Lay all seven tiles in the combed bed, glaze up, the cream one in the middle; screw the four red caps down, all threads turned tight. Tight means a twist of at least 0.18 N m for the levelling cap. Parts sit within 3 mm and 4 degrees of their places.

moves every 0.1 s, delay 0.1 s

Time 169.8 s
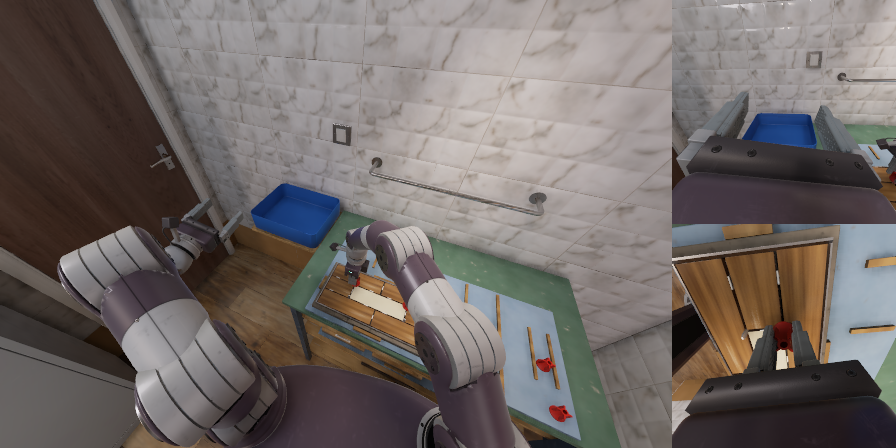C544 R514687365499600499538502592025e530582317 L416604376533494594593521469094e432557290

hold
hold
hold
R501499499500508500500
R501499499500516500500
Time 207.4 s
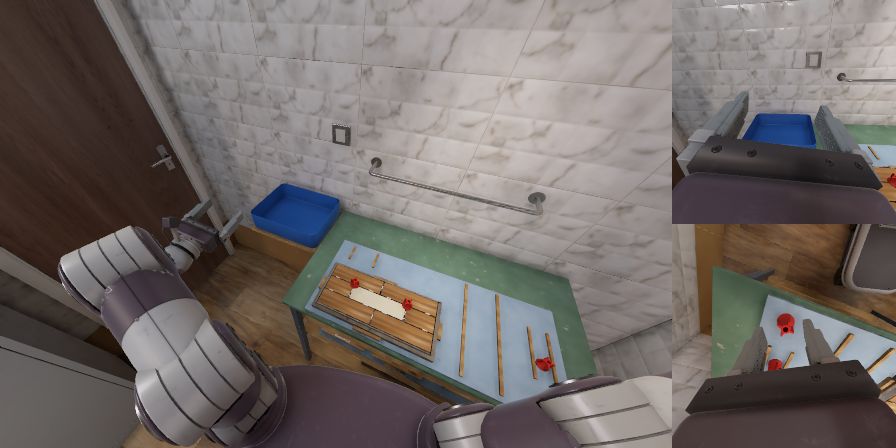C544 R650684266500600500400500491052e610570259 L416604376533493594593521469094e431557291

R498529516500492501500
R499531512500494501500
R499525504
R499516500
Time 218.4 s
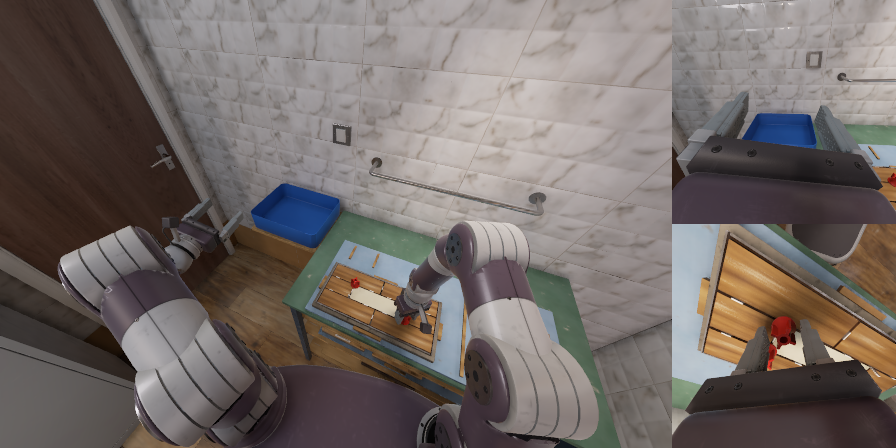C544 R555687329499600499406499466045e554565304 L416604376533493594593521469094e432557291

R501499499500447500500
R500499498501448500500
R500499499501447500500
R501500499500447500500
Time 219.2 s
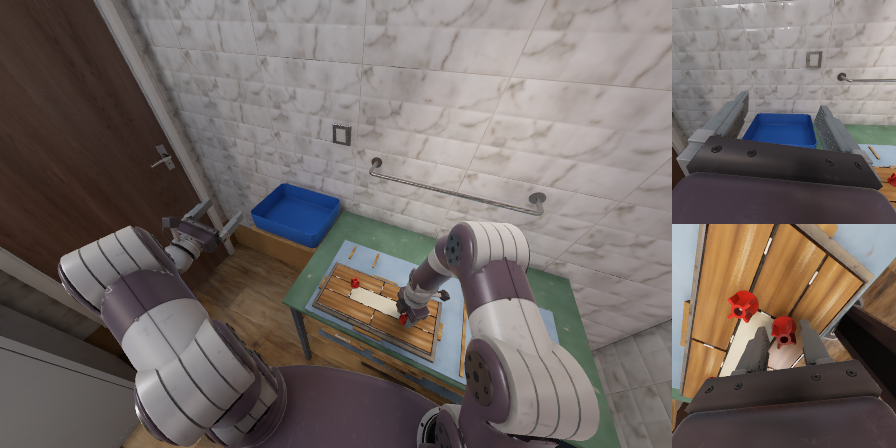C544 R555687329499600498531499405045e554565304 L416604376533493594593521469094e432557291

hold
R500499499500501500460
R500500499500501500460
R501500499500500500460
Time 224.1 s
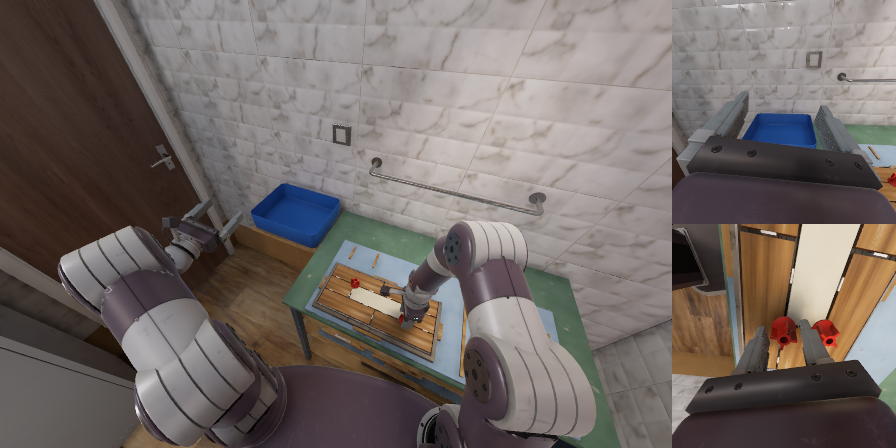C544 R555688329500600499501501600045e554565304 L416604376533493594593521469094e432557291

R501499499500447500500
R500499499500447500500
R500500499500446500500
R501500499500446500500
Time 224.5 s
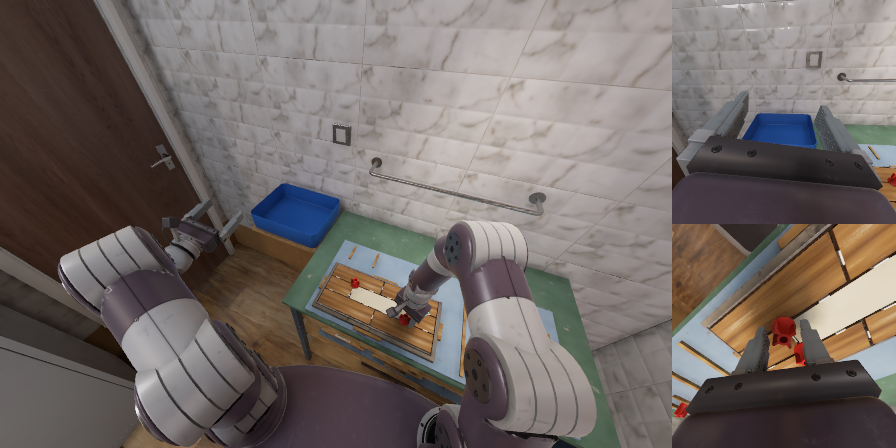C544 R555688329500600499421500562045e554565305 L416604376533493594593521469094e432557291

R501499499500447500500
R500499499500447500500
R500499498500447500500
R501500498500446500500
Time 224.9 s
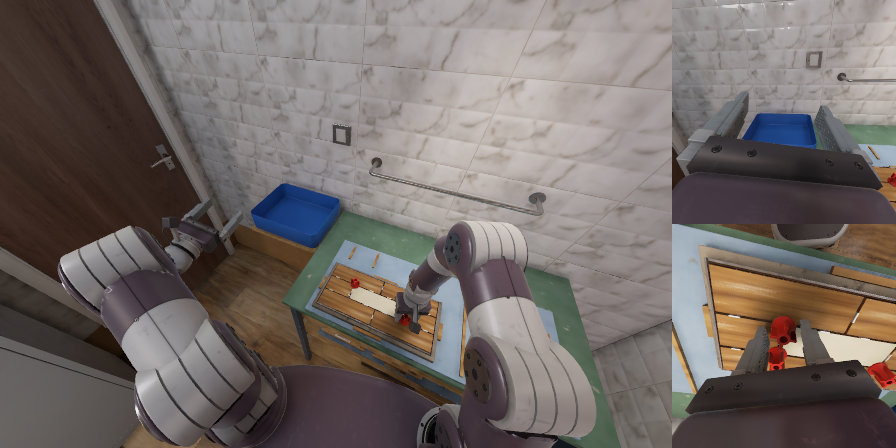C544 R555688329499600499400499496045e554565304 L416604376533493594593521469094e432557291

R501500499500446500500
R501499499500447500500
R500499499500447500500
R500499499501447500500
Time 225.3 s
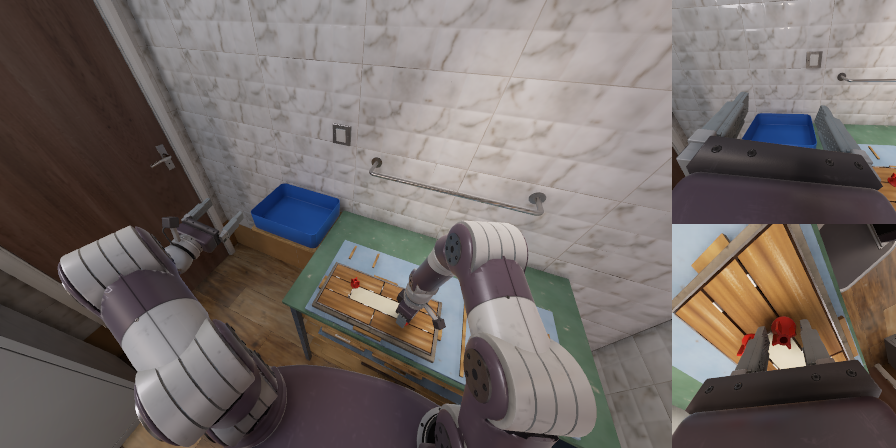C544 R555688328499600498442498419045e554566304 L416604376533493594593521469094e432557291

R501499499501447500500
R501499499500446500500
R501500499500450500500
R500500499500469500500
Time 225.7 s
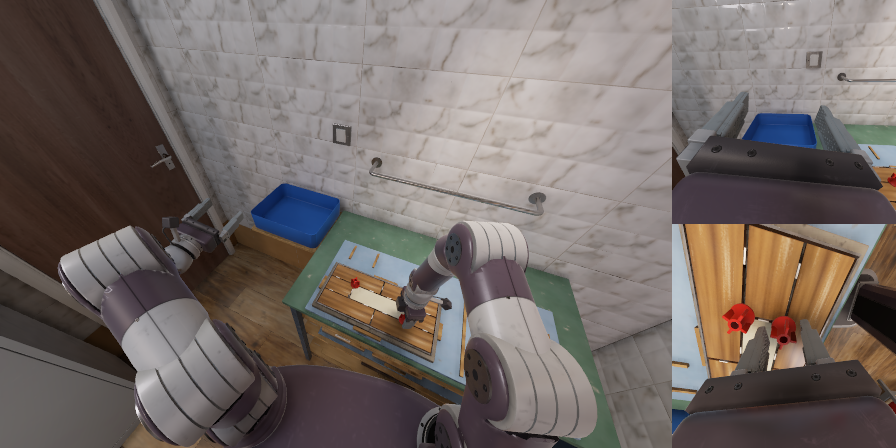C544 R555688328499600498508498400045e554566304 L416604376533493594593521469094e432557291

hold
hold
R501499499501500500460
R501499499501500500460
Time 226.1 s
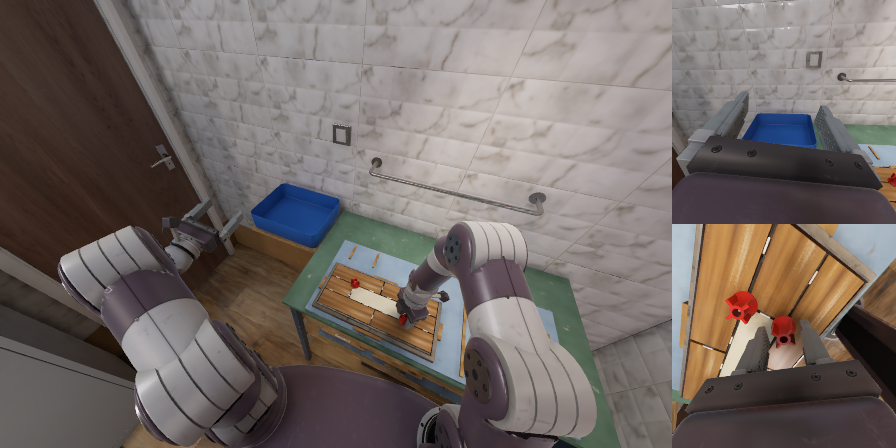C544 R555688328499600498525499403040e554566304 L416604376533493594593521469094e432557291

R501499499500500500473
hold
hold
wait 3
R501499499500522500500
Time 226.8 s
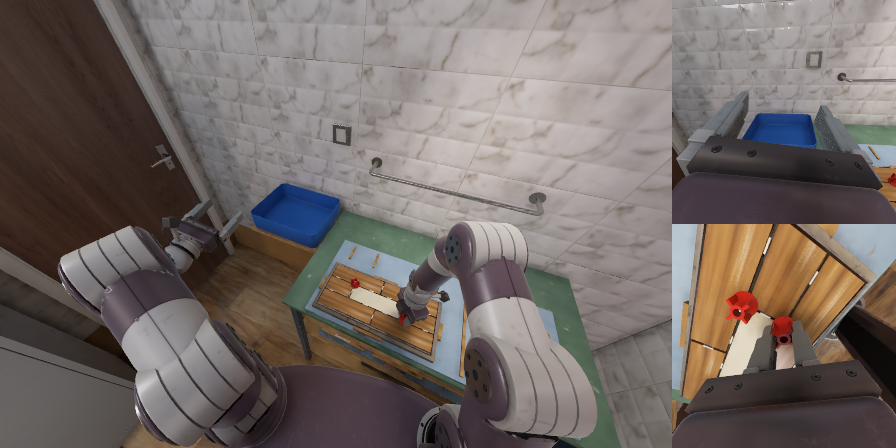C544 R555688328499600499526499403026e554566304 L416604376533493594593521469094e432557291

R501499499500545500500
R501499499500553500500
R501499499500553500500
R501499499500553500500
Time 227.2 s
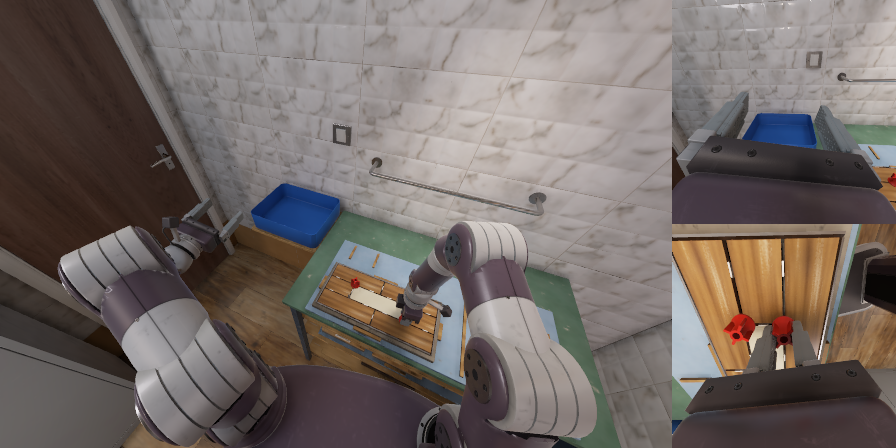C544 R555688328500600499464499407026e554566304 L416604376533493594593521469094e432557290

R501500499500554500500
R501499499500554500500
R500499498500554500500
R500499498500553500500
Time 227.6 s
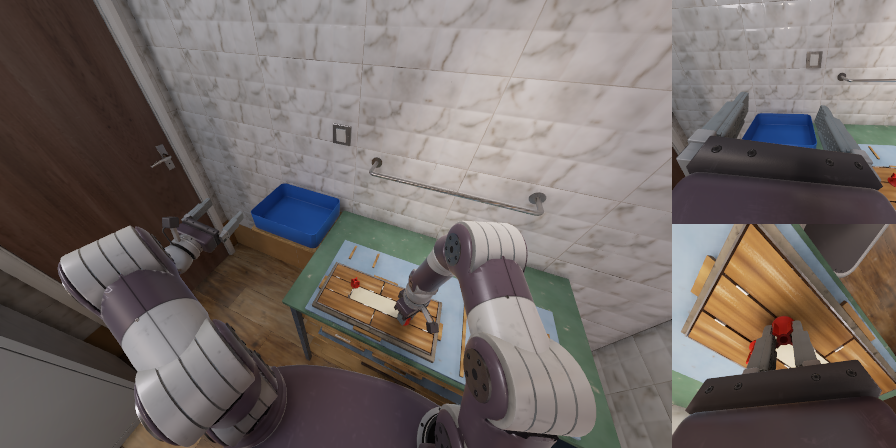C544 R555688329500600499404500472026e554566304 L416604376533494594593521469094e432557290

R500500498500553501500
R500499498500553501500
R500499498500553500500
R500500498500554500500
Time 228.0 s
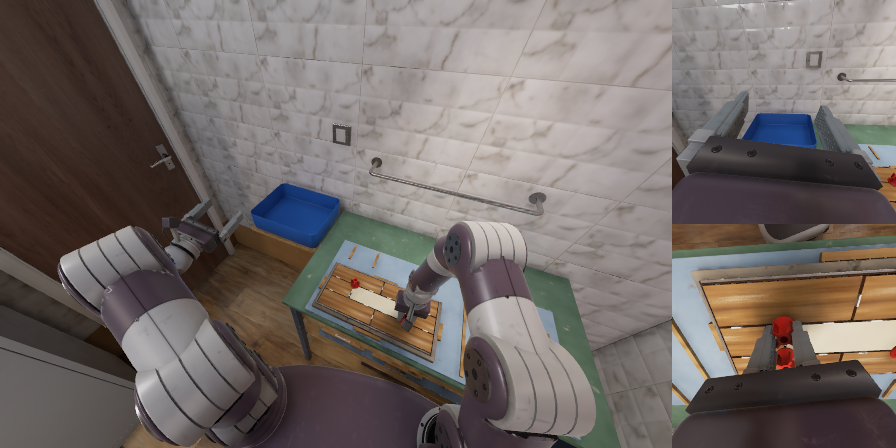C544 R555688328500600499413501549026e554566304 L416604376533494594593521469094e432557290

R500500498500554501500
R500500499500553501500
R500500499500553500500
R500500499500553500500
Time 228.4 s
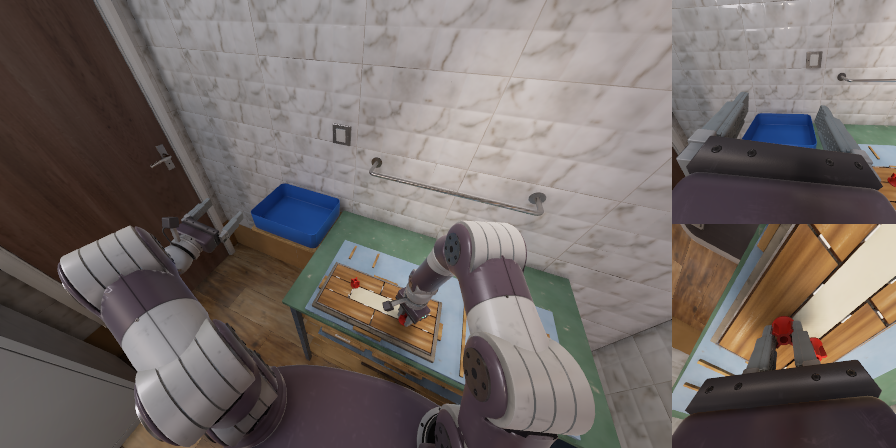C544 R555689329500600499466501594026e554566305 L416604376533493594593521469094e432557290

R500500499500553501500
R500500499500553500500
R500500499500553500500
R500500499500554500500
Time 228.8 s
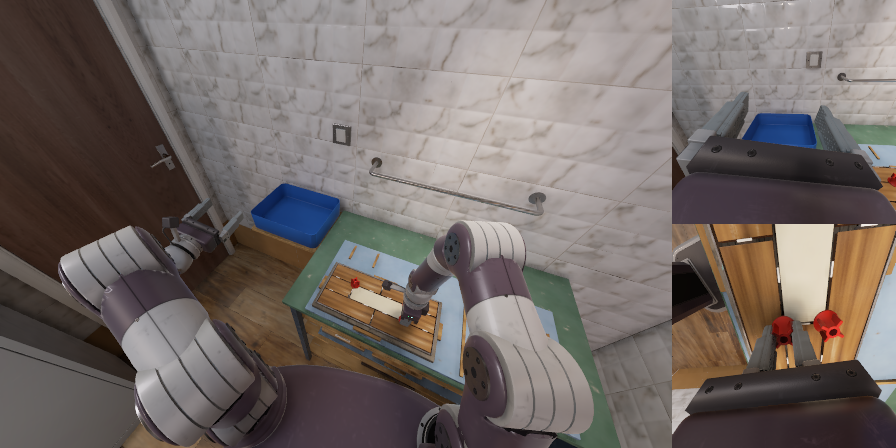C544 R555689329500600498552502585026e554566305 L416604376533493594593521469094e431557291

R500500499500554500500
R500500499500554500500
R500500499500550500519
R500499499500531500500
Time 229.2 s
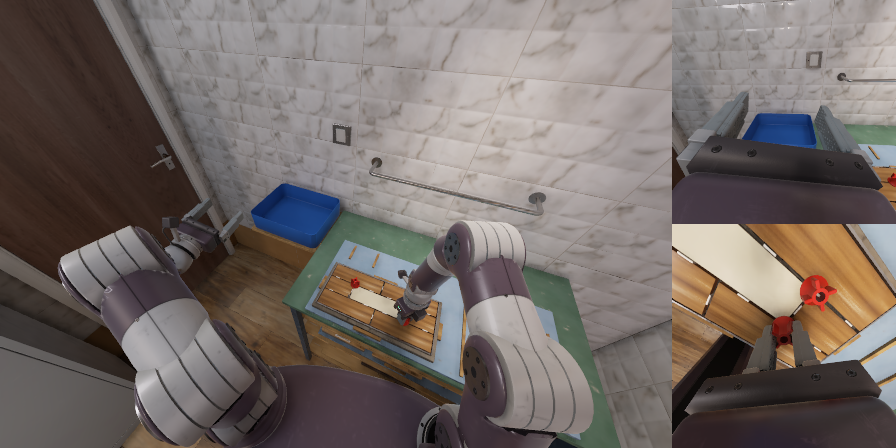C544 R555689329500600498595501531028e554566305 L416604376533493594593521469094e432557291

hold
hold
hold
hold
R501500499501477500500
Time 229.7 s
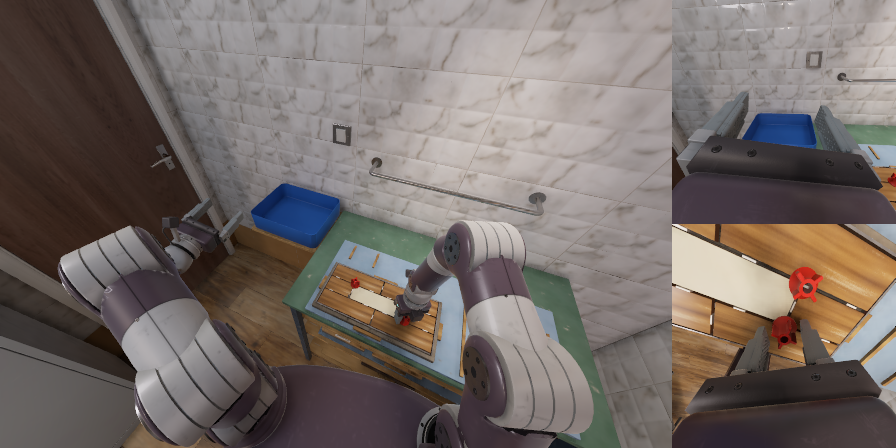C544 R555689328500600498599501513045e554566305 L416604376533493594593521469094e432557291

R501500499501455500500
R500499499500447500500
R500499499500446500500
R501499499500447500500
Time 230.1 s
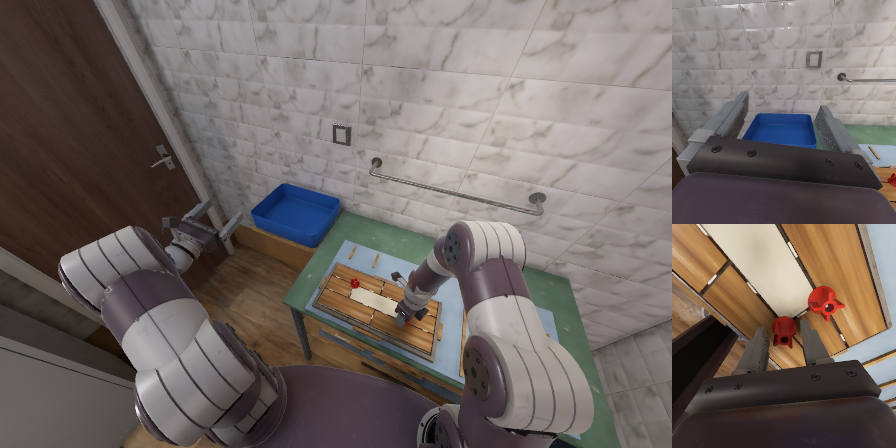C544 R555689328500600499565501576045e554566305 L416604376533493594593521469094e432557291

R501499499500447500500
R500499499500446500500
R500500499500446500500
R501500499500446500500
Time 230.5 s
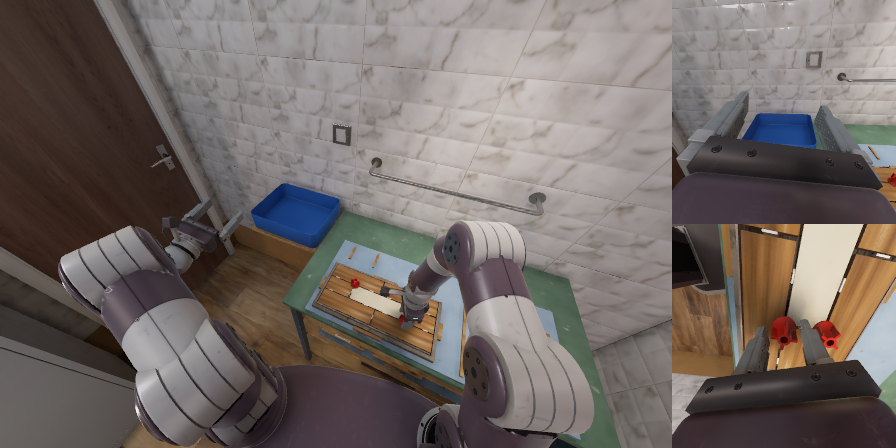C544 R555689328500600499499501600045e554566305 L416604376533493594593521469094e432557291

R501499499500447500500
R500499499500447500500
R500499499500446500500
R501499499500446500500
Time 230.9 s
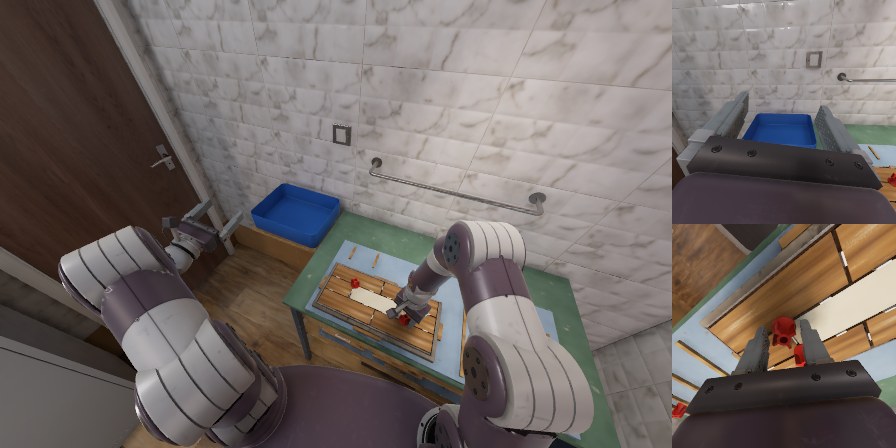C544 R555689329500600499427501568045e554566305 L416604376533493594593521469094e432557291

R501500499500447500500
R500500499500447500500
R500499499500447500500
R501499499500446500500
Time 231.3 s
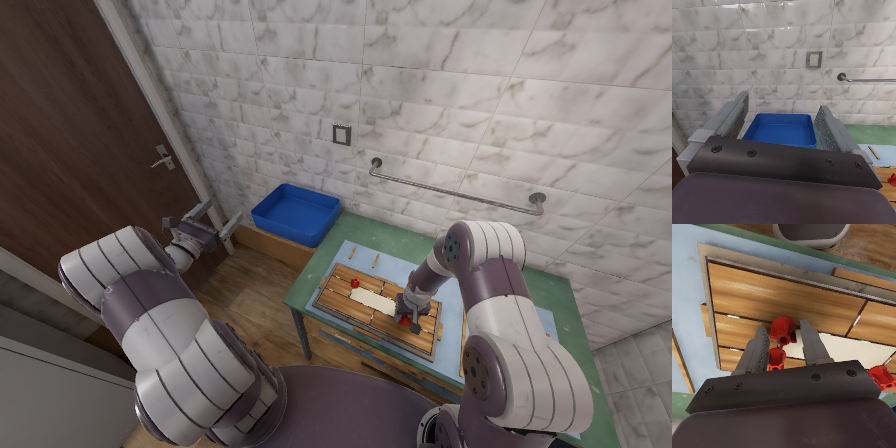C544 R555689329500600499401499484045e554566305 L416604376533493594593521469094e432557291

R501499498500446500500
R501499498500447500500
R500500499500447500500
R500500499500446500500
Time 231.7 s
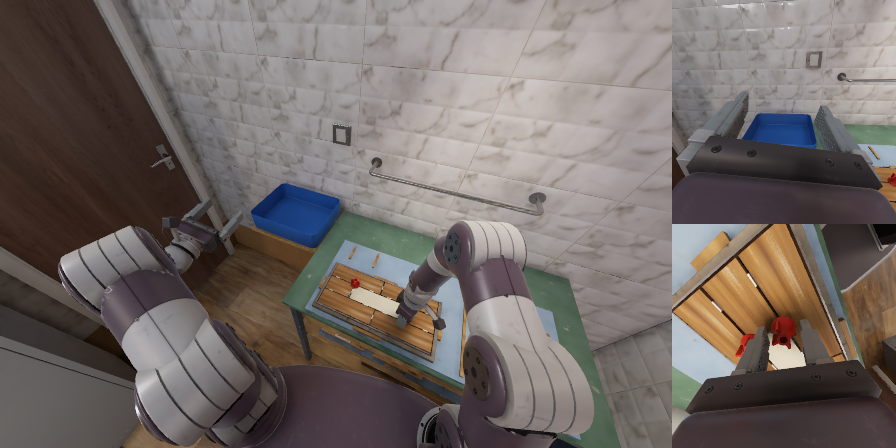C544 R555689328499600499435499424045e554566305 L416604376533493594593521469094e432557291

R501499499500446500500
R501499499501447500500
R501499499501450500500
R500499499500469500500
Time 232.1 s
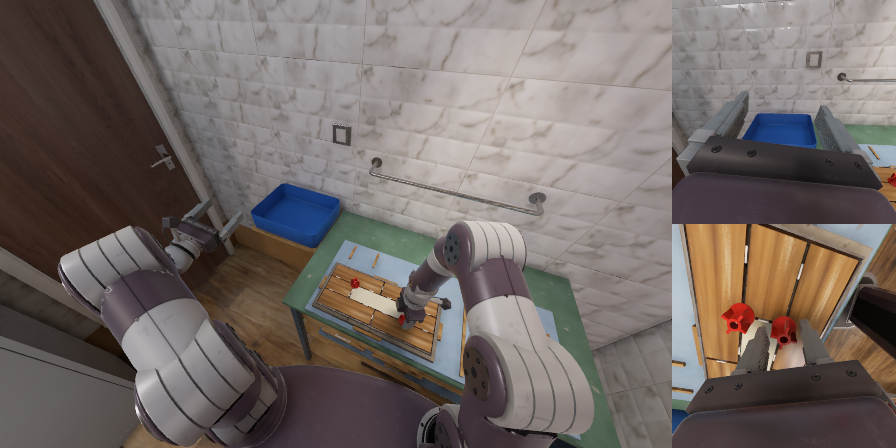C544 R555689328499600499519499402045e554566305 L416604376533493594593521469094e432557291

R500499499500489500500
hold
R501500499500500500460
R501499499500500500460
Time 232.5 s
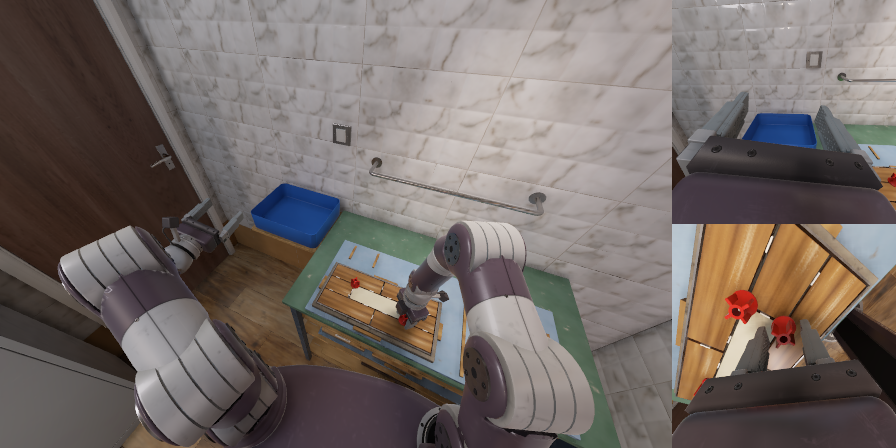C544 R555689328499600499529499404045e554566305 L416604376533493594593521469094e432557291

R501499499500501500460
R500499499500501500490
R500499499500500500490
R500499499500500500490
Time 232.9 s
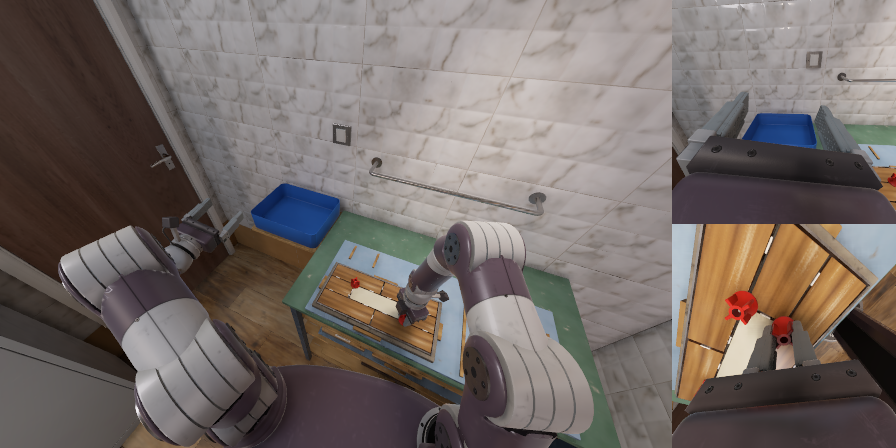C544 R555689328500600498528499404026e554566305 L416604376533493594593521469094e432557291

hold
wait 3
R500499499500522500500
R500499499500545500500
R500499499500553500500
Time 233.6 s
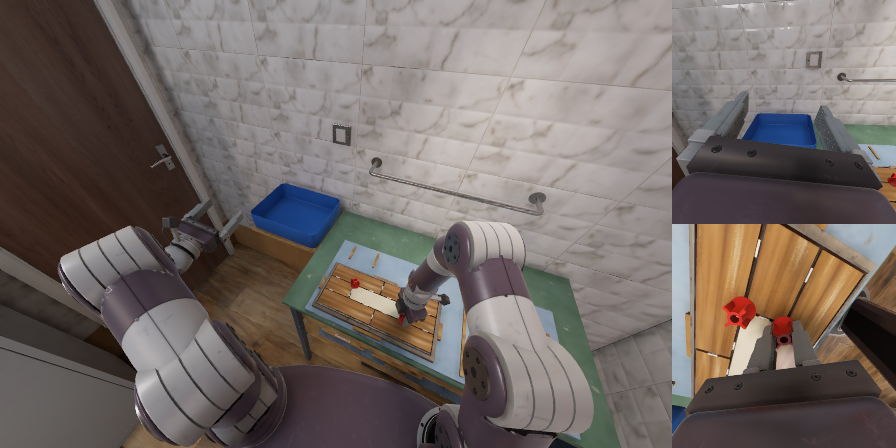C544 R555689328500600498505498400026e554566305 L416604376533493594593521469094e431557291

R500499499500553500500
R500499499500553500500
R500499499500554500500
R500499499500554500500
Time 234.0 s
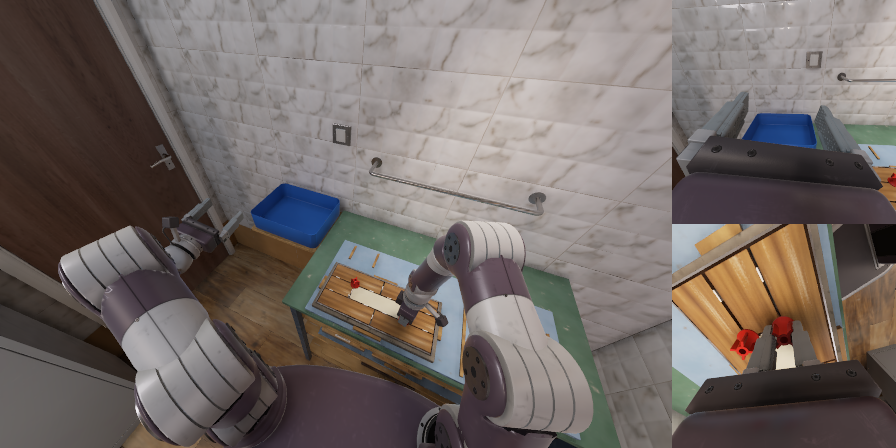C544 R555689329499600499432499427026e554566305 L416604376533493594593521469094e431557291

R500499499500553500500
R500499499500553500500
R500499499500553500500
R500499499500553500500
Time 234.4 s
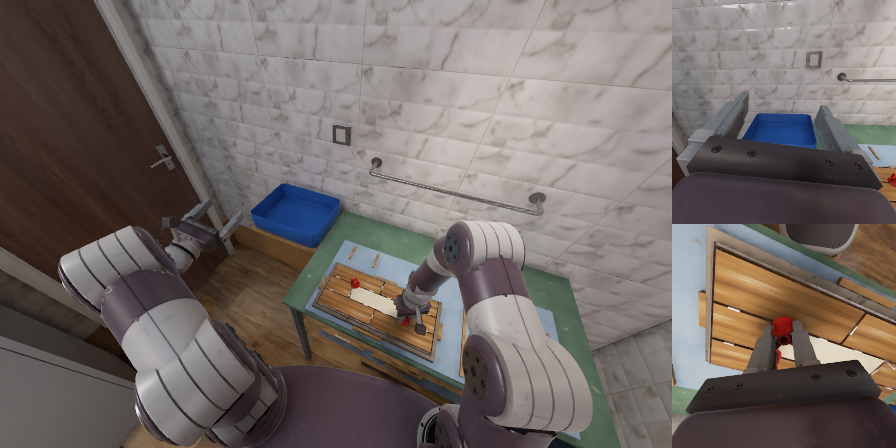C544 R555689329499600499400500509026e554566305 L416604376533493594593521469094e431557291

R500499499500553500500
R500499499500554500500
R500499499500554500500
R500499499500553500500
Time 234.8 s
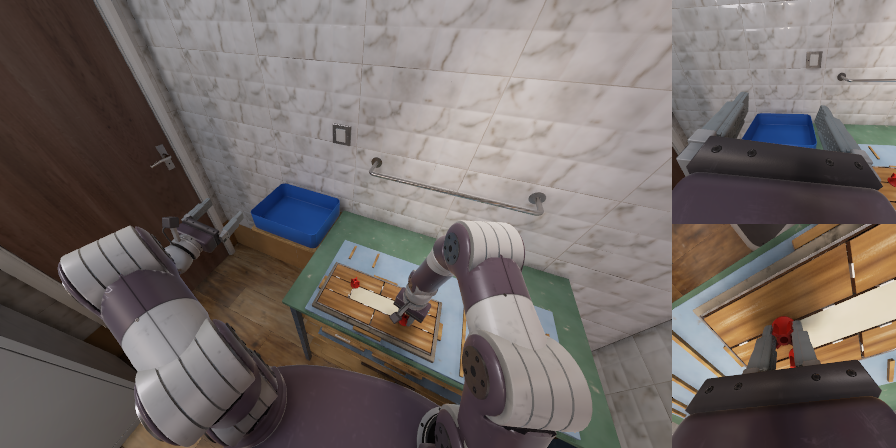C544 R555689329500600499430501572026e554566305 L416604376533493594593521469094e431557291

R500499499500553500500
R500499499500554500500
R500499499500554501500
R500499499500554501500
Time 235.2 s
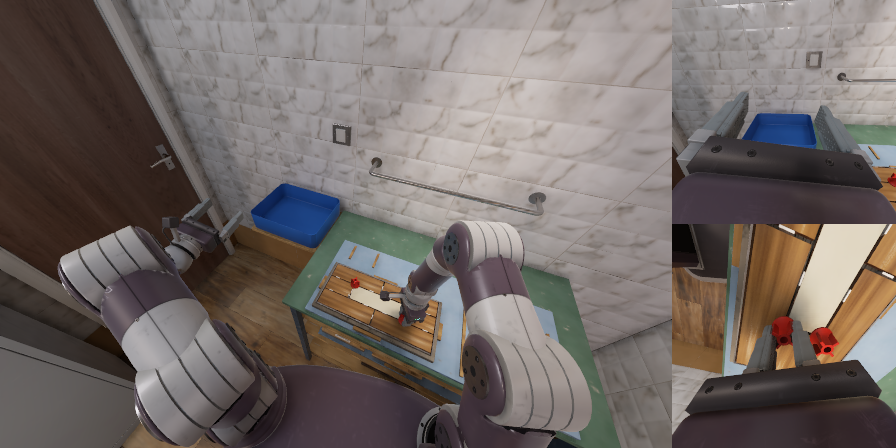C544 R555689329500600499504501600026e554566306 L416604376533493594593521469094e431557291

R500499499500553500500
R500499499500554500500
R500499499500554501500
R500499499500554501500
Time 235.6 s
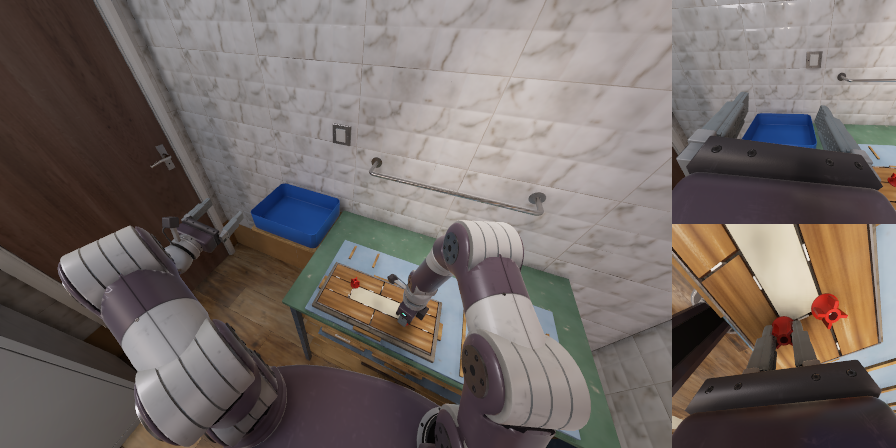C544 R555690328500600499581501558026e554567306 L416604376533493594593521469094e431557291

R500499499500549500519
R500499499500531500500
hold
R500500499500502501500
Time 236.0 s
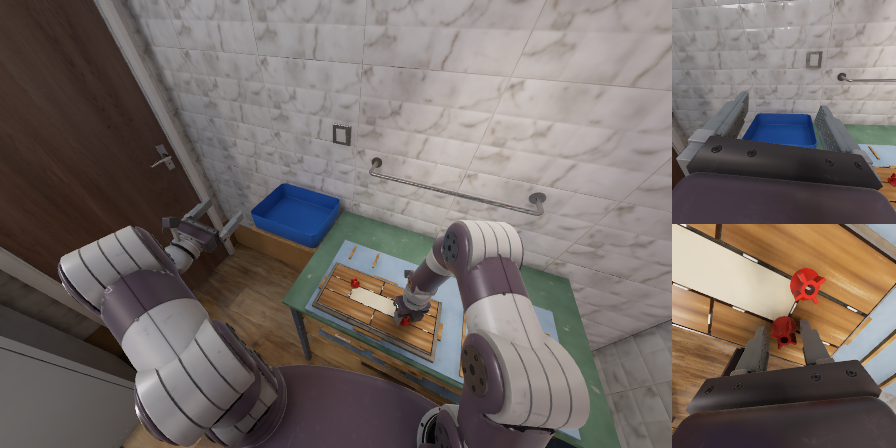C544 R555690329500600498599500514045e554567306 L416604376533493594593521469094e432557291

hold
R501499499
hold
hold
hold
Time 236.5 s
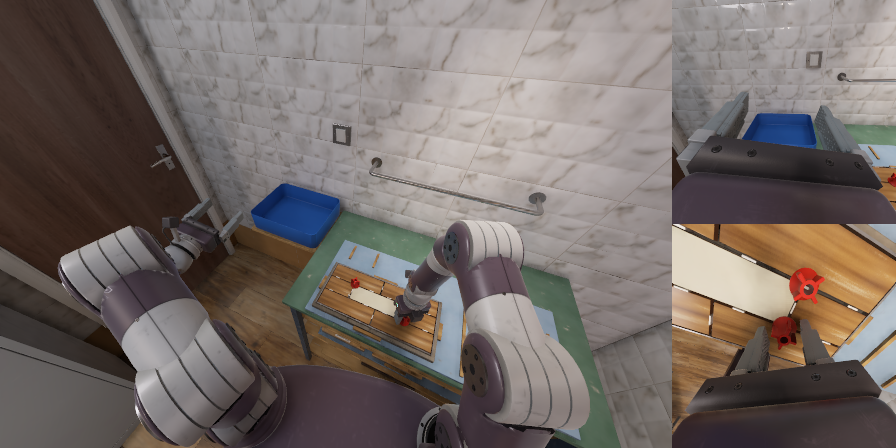C544 R555690329499600498599501514045e555567306 L416604376533493594593521469094e432557291

R500499499501477500500
R500499499501455500500
R501500498500447500500
R501500498500446500500
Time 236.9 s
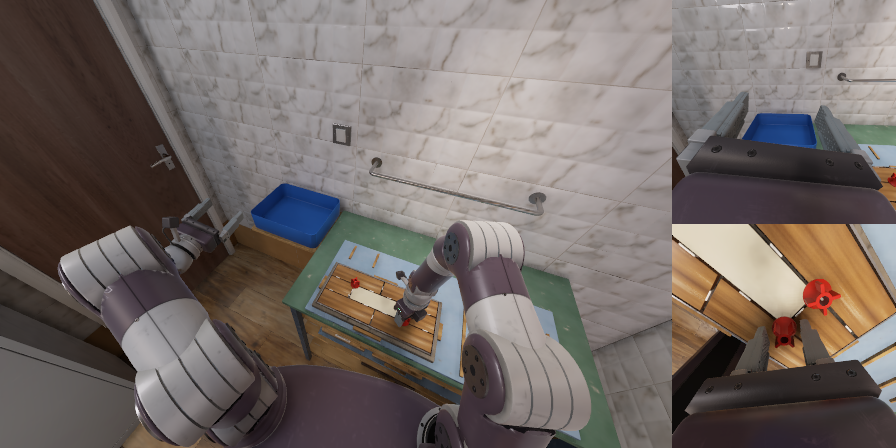C544 R555690329499600499584501554045e554566306 L416604376533493594593521469094e432557291

R500499499500446500500
R500499499500446500500
R501499499500446500500
R501499499500446500500
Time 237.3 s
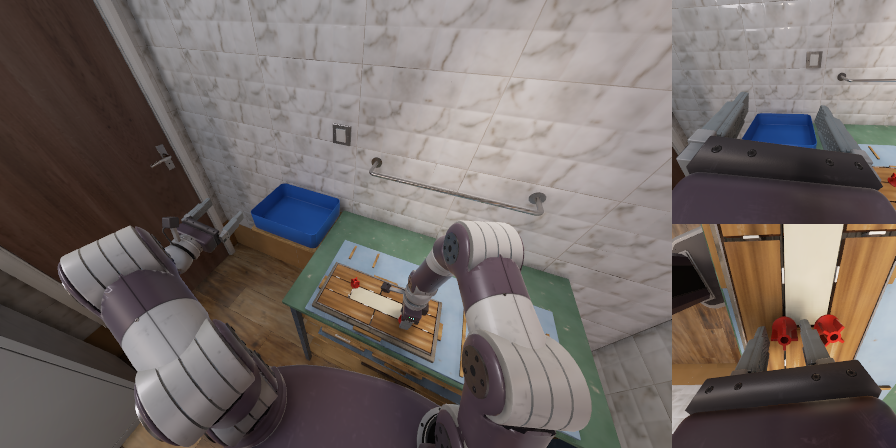C544 R555690328500600498518502598045e554567306 L416604376533493594593521469094e432557291

R500500499500446500500
R500500499500447500500
R501499499500446500500
R501499499500446500500
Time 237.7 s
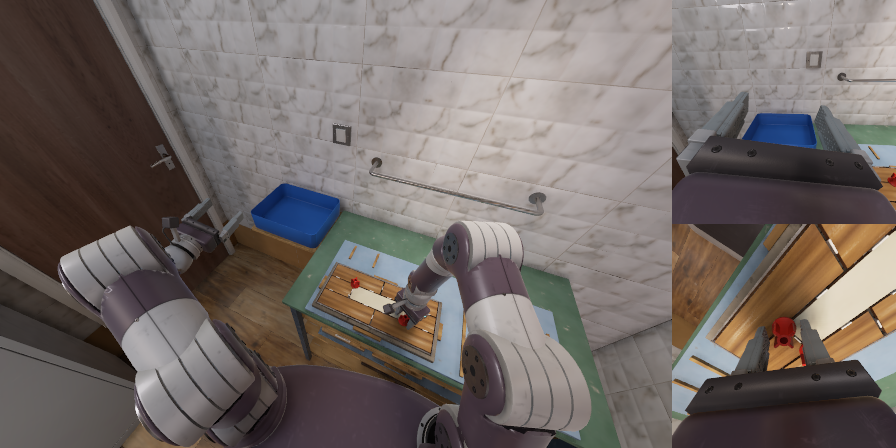C544 R555690328500600499441501581045e554567306 L416604376533493594593521469094e432557291

R500499499500447500500
R500500499500446500500
R501500499500446500500
R501499499500447500500
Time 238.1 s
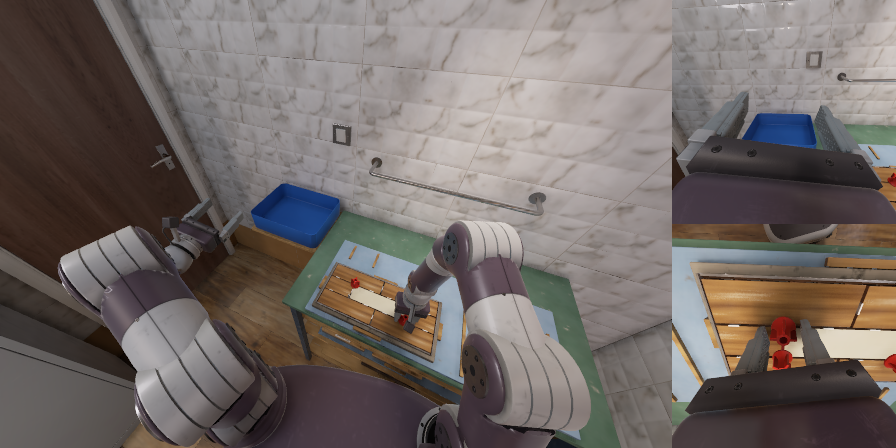C544 R555690329500600499400500502045e554567306 L416604376533493594593521469094e432557291

R500499499500446500500
R500499499500446500500
R501499499500447500500
R501499499500447500500
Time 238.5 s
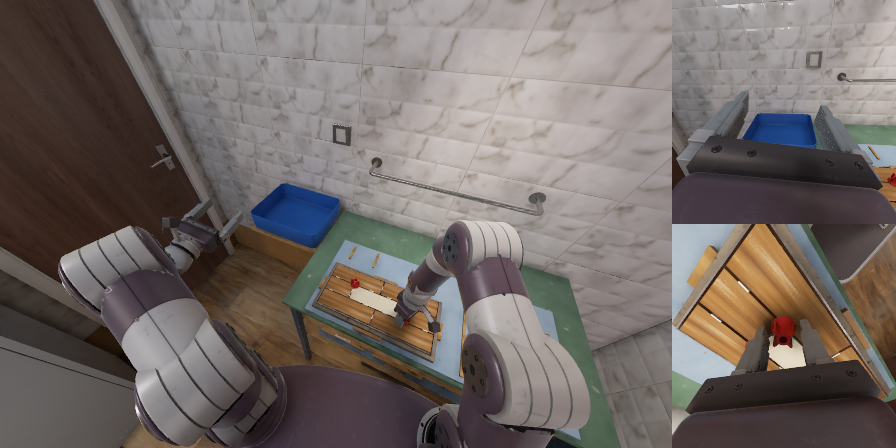C544 R555690329500600499430499429045e554567306 L416604376533493594593521469094e432557291

R501499499500446500500
R500499499500446500500
R500500499500447500500e500501496 Le500499500
R501500499500450500500
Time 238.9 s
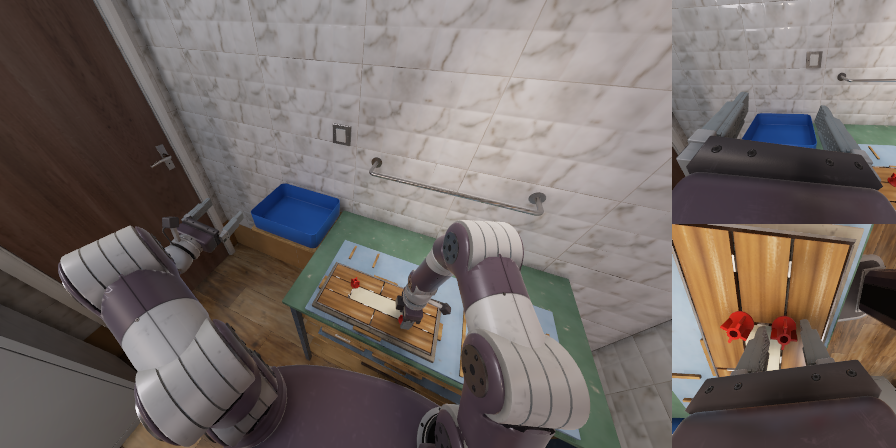C544 R555689328500600498493498400045e554566306 L416604376533493594593521469094e432557291

R501499498500468500500
hold
hold
R500499499500500501460
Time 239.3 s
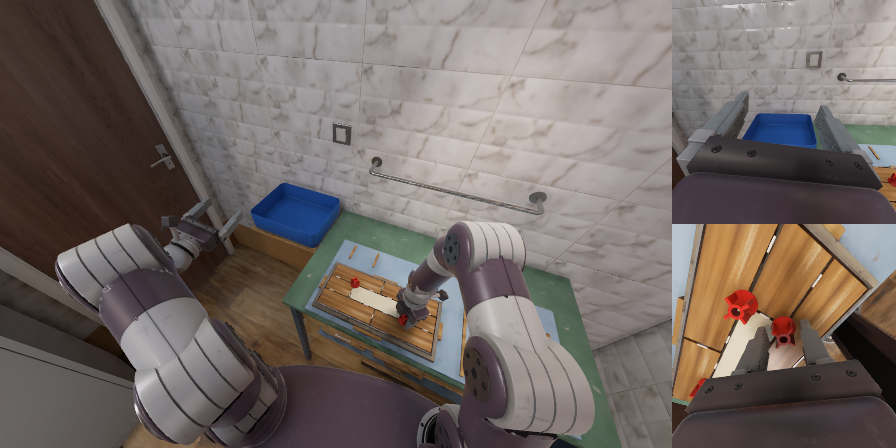C544 R555689328500600498531498405045e554566305 L416603376533493594593521469094e431556291

R500499499500500501460
R501500499501500500466
R501500499
hold
